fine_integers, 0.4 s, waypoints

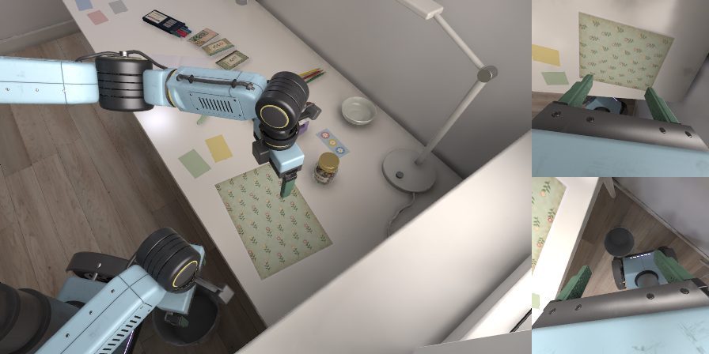R 449 120 87, 0 0 -100, 0 -100 0, 110. L 570 364 194, 0 1 -100, 60 -80 -1, 92. Camera 597 0 758, -6 53 -85, 98 18 4
44901,12001,8676,31413,-1,0,11000,57022,36377,19360,-29731,-9942,13,9200

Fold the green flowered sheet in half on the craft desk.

44893,12021,4232,31415,4,1,11000,57025,36372,14922,-29728,-9949,8,9200
